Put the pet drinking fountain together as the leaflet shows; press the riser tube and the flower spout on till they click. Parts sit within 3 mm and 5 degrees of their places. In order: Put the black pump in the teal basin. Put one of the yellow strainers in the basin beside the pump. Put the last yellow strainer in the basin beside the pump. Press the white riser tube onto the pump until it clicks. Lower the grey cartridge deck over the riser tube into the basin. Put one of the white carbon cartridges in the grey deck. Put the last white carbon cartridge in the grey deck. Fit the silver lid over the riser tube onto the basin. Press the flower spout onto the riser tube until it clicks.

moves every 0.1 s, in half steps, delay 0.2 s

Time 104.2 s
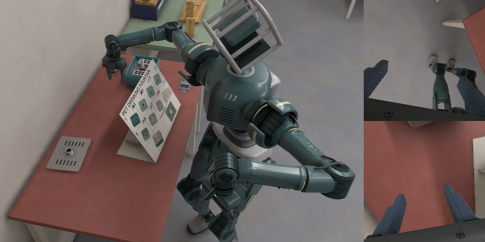C544 R420785609501600500597499474060e491722629 L533737392501600500443500582110e607693392

R428490403500504500500
R426488401500504502500
R426488401500506502500
R426488403
R428488403498504500500e424476409
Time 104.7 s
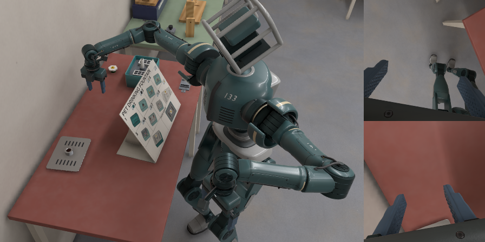C544 R402782585501600501595499470060e471715617 L533737392501600500443500582110e607693392

R432488407498504500500e430480403
R445490428500504502500
R462494448
R483498475
hold
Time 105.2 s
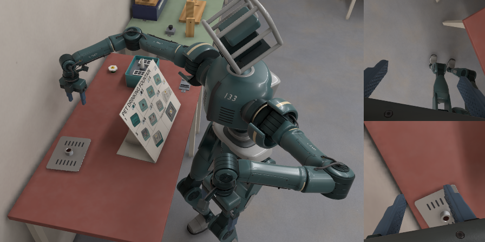C544 R385779562501600501594499466060e452710593 L533737392501600500443500582110e607693392

R500500500
hold
hold
hold
R498498502
R498498504
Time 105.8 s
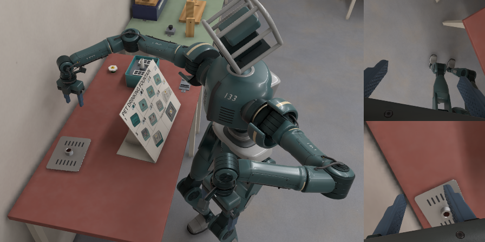C544 R383779560501600500594500466060e451710589 L533737392501600500443500582110e607693392

hold
hold
hold
B500500505
B499500518
B498500536
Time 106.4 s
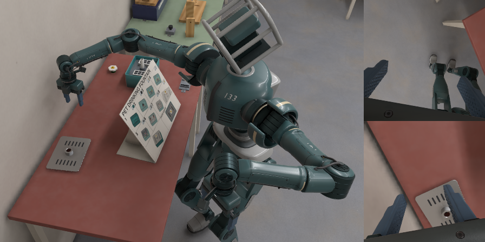C544 R383779560501600500594500466060e450710589 L533737392501600500443500582110e607693392

B498501551
B498501558
B498501557
B499501548
B499501533
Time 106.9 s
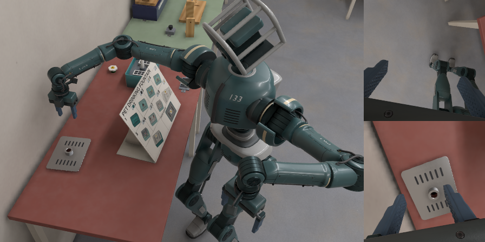C544 R379779530500600500598500482060e440710567 L555737388500600501430500571110e630693402

B500500514
hold
hold
hold
hold
